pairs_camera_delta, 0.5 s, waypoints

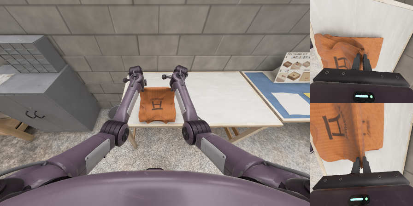R 133 -107 797, -8 36 93, -1 -93 36, 8. L -95 -104 797, 7 36 93, -1 -93 36, 9. Base. Head 0 52. Camera 770, 0 -61 -79

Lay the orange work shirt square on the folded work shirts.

R: position x=-1 y=-4 z=+19 rotation rx=-1.6 ry=+0.2 rz=-0.1 grip=-4 | L: position x=+1 y=-4 z=+18 rotation rx=-1.3 ry=-0.3 rz=+0.4 grip=-4 | head pan=-0.2 tilt=+0.0
